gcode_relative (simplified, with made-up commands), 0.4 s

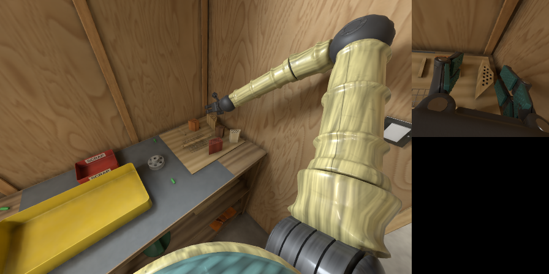R 855 -544 208, 83 -14 -54, -17 -99 -1, 71. Base. Head -31 39. Camera 123 -45 682, 66 -40 -63, -52 -85 0

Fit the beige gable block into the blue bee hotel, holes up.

G91 G1 X33.9 Y-46.8 Z-45.2 A0.3 B-0.6 C3.3 S70.9
